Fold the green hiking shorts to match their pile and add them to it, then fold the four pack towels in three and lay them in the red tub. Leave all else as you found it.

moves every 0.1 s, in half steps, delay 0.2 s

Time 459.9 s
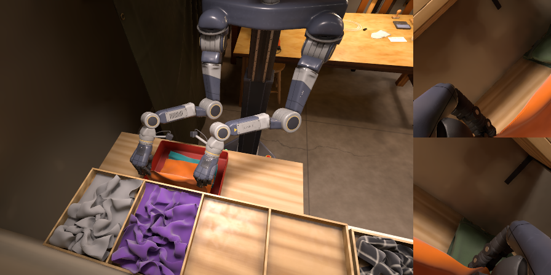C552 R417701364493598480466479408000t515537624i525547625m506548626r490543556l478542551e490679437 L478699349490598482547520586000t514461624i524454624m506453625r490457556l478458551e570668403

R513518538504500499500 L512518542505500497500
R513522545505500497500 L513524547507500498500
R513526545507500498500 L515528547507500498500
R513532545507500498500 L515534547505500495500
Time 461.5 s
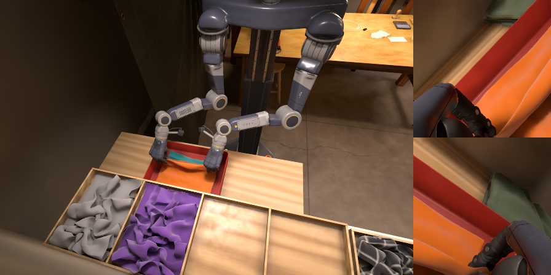C552 R426733397499600498465498406000t516537624i525547625m506548626r490543556l478542551e498688463 L487732384499600498548502588000t514461624i524454624m506453625r490457556l478458551e579680418

R512528536509500496500 L511530538510500494500
R511520530509500498500 L511524532507500496500
R507514522506500500500 L509516523505500497500
R505506512 L505506514
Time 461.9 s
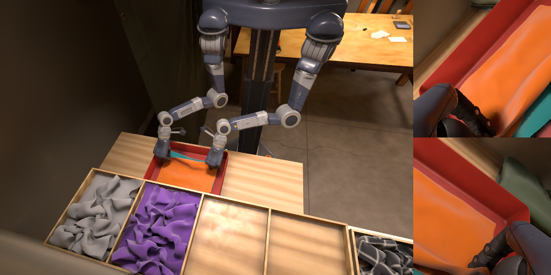C552 R428740405502600505465506407000t516537624i525547625m506548626r490543556l478542551e499688467 L489739392503600505548495588000t514461624i524454624m506453625r490457556l478458551e579681420

L503500505
hold
hold
hold
hold
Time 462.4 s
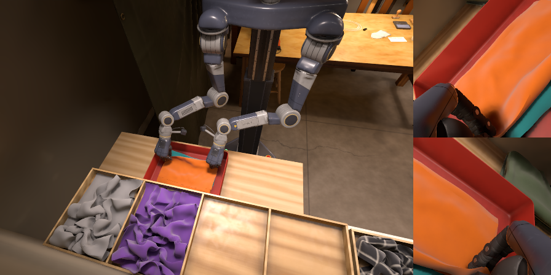C552 R428741406502600507465507407000t516537624i525547625m506548626r490543556l478542551e500688468 L489740393503600506548493587000t514461624i524454624m506453625r490457556l478458551e579682421

L500500500
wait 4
Rt505539478i492483491m498482487r500500501 Lt506461478i493516491m497517488
Rt502521491i497497497m499496494r500499502l501499503 Lt503480491i498502498m499503495r500501502l501502502
Rt500498499i500514502m500514500r500499505l501497505 Lt501504499i501485502m500486500r500502506l501502505
Rt499488501i500519502m501519500r500498505l500498504 Lt500513500i500484500m500481500l501502508
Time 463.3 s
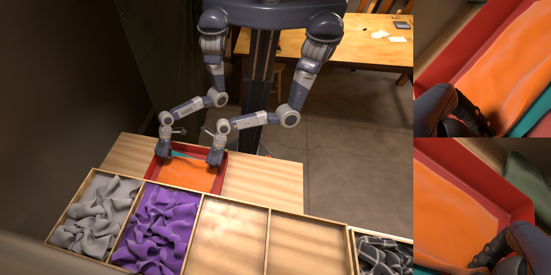C552 R428741406502600507465507407000t516538624i525548625m506548626r490543556l478542551e499688468 L489741393503600506548493587000t515461624i524453625m506452626r490457556l478459551e579681421

Rt499484501i500518500m501518500 Lt500517501i500482499m500482500l500501506
Rt500489501i499509499m501509500r500500502l500500502 Lt500512501i499489499m500490500r500500502
R502498500i499502499m500502500r500500502 Lt500504500i499495500m500498500r500500502
Rr500500502 Lr500500502l500500501
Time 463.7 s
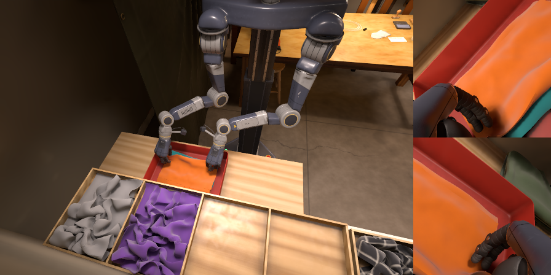C552 R428741406502600507465507407025t515527624i525567626m506568625r490541562l478539556e499688468 L489741393503600506548493587024t515472624i524434625m506432625r490459562l479461559e579681421

Rr500500502l500500502 Li500501501r500500502
Rt500501500m500499500r500500502 Lr500500502
hold
Rr500499501l501500501
Rr500499501
R499496504 L506496501
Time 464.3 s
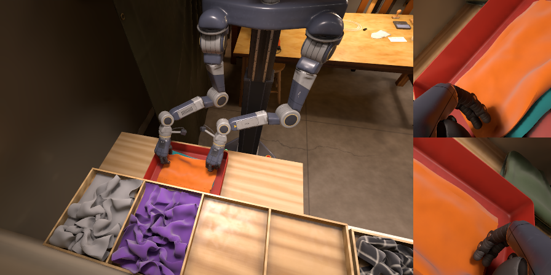C552 R428741406502600507465507407026t515526624i524568625m506567625r490541565l479539559e499688468 L489741393503600506548493587027t515474624i524432626m506432625r490459566l478461560e579681421

R492494508 L514494501
R485490511 L522490501
R483484512 L526486502
R481476512 L527478501
R481466510 L525468500
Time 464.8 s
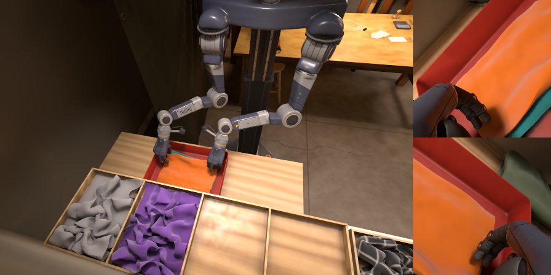C552 R426739408502600507465507407026t515526624i524568625m506567625r490540566l479539560e498688465 L492739393503600506548493587027t515474624i524433626m506432625r490459566l478461560e583683423

R486454507 L519456499
R491442504e493494471 L513442497
R496430501 L505430495
R500420494 L502420492e488490474
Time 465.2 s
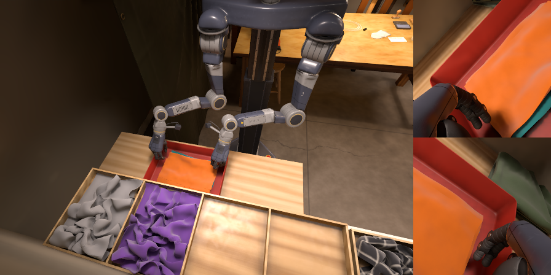C552 R422731409502600506465507407026t515526624i524568625m506567625r490540566l479539560e497687460 L496731393503600506548494587027t515474624i524433626m506432625r490459566l478461560e586684424

R499418489 L501420490
R499426489 L499426489
R499440489 L499440489
R501454490 L498456491
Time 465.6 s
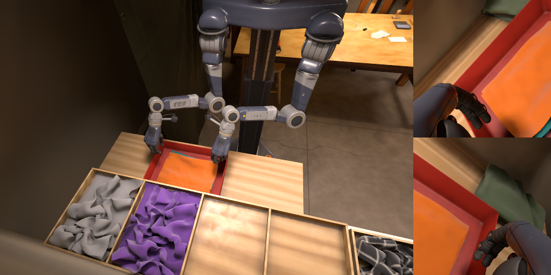C552 R421714407502600506465507407026t515526624i524568625m506567625r490540566l479539560e493686453 L496714391503600505548494588027t515474624i524433626m506432625r490459566l478461560e583682419

R501472496 L499472496
R500488500 L502488500
R502496500
hold
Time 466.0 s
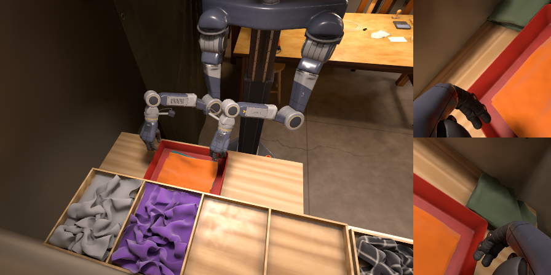C552 R420706406502600507465507407026t515526624i524568625m506567625r490540566l479539560e491684449 L496705389503600506548493587027t515474624i524433626m506432625r490459566l478461560e581680416

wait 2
L502498500
R502500500
hold
R502498500
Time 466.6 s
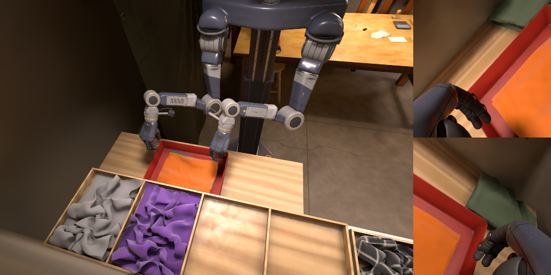C552 R420706405502600507465507407026t515526624i524568625m506567625r490540566l479539560e491684449 L496705389503600506548493587027t515474624i524433626m506432625r490459566l478461560e581680416

hold
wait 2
B506493500
B516481501
B525470501
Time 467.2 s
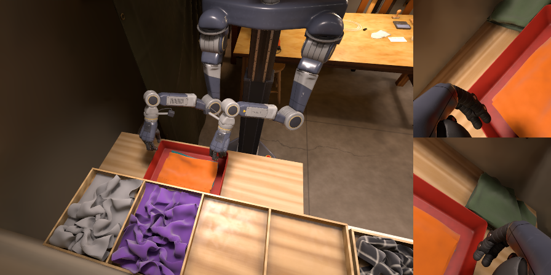C552 R420705405502600506465507407026t515526624i524568625m506567625r490540566l479539560e490684448 L495705389503600506548494587027t515474624i524433626m506432625r490459566l478461560e579680416

B529465501
B529465501
B524470501
B515482501
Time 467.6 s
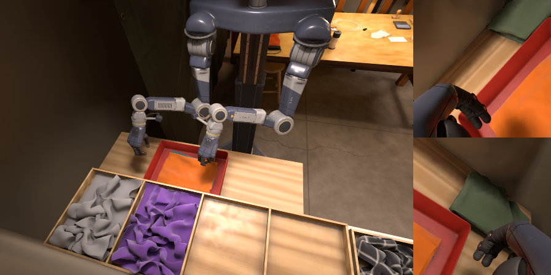C552 R401706396503600507465507407026t515526624i524568625m506567625r490540566l479539560e473684440 L477706380504600506548493588027t515474624i524433626m506432625r490459566l478461560e563680408

L516494510500500502500
hold
hold
hold
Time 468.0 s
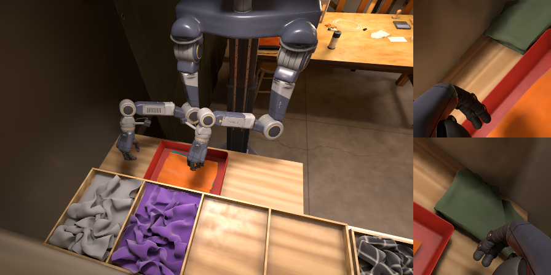C552 R397705394502600507465507406026t515526624i524568625m506567625r490540566l479539560e468684438 L473705378503600506547493588027t515474624i524433626m506432625r490459566l478461560e558680406

hold
hold
hold
hold
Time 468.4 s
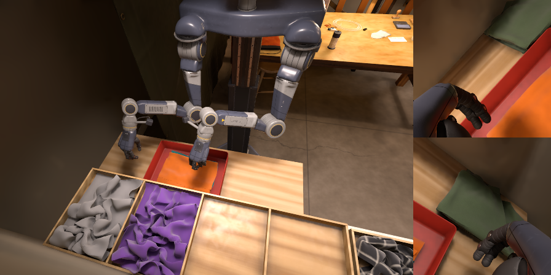C552 R397706394502600507465507406026t515526624i524568625m506567625r490540566l479539560e468684437 L473706377504600506548493588027t515474624i524433626m506432625r490459566l478461560e558680405

hold
L504498501
R502492499498500500500 L502494500
R505478497494496500500 L504478499495502503500
